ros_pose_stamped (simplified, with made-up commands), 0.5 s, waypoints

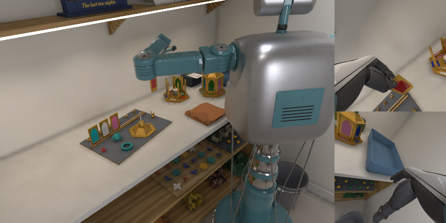R 399 -253 142, 0 0 -100, 100 0 0, 96, tips 15 -12 123, 21 106 124, 4 106 125. L 404 521 254, 2 2 -100, -73 -68 -3, 0, tips 15 -38 124, 21 -54 125, 4 -53 126. Base. Camera -878 512 733, 87 -4 -50, -8 -100 -6
right_pose: {position: {x: 0.3989, y: -0.2533, z: 0.1418}, orientation: {x: 0.707, y: 0.707, z: 0.000, w: 0.000}}
right_gripper: {position: 0.0960}
right_thumb: {thumb_x: 0.0150, thumb_y: -0.0120, thumb_z: 0.1231}
right_index: {index_x: 0.0212, index_y: 0.1056, index_z: 0.1243}
right_middle: {middle_x: 0.0040, middle_y: 0.1063, middle_z: 0.1253}
left_pose: {position: {x: 0.4043, y: 0.5211, z: 0.2543}, orientation: {x: -0.917, y: 0.398, z: -0.006, w: 0.013}}
left_gripper: {position: 0.0004}
left_thumb: {thumb_x: 0.0155, thumb_y: -0.0380, thumb_z: 0.1242}
left_index: {index_x: 0.0207, index_y: -0.0539, index_z: 0.1251}
left_middle: {middle_x: 0.0040, middle_y: -0.0530, middle_z: 0.1255}
base: {forward: 0.0000, left: 0.0000, turn_left: 0.000}

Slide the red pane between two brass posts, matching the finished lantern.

right_pose: {position: {x: 0.3991, y: -0.2534, z: 0.1414}, orientation: {x: 0.707, y: 0.707, z: 0.000, w: 0.000}}
left_pose: {position: {x: 0.4771, y: 0.4251, z: 0.2736}, orientation: {x: -0.916, y: 0.400, z: -0.007, w: 0.011}}
left_gripper: {position: 0.0000}
left_thumb: {thumb_x: 0.0162, thumb_y: -0.0481, thumb_z: 0.1211}
left_index: {index_x: 0.0208, index_y: -0.0487, index_z: 0.1228}
left_middle: {middle_x: 0.0048, middle_y: -0.0485, middle_z: 0.1232}
base: {forward: -0.0001, left: 0.0001, turn_left: 0.000}
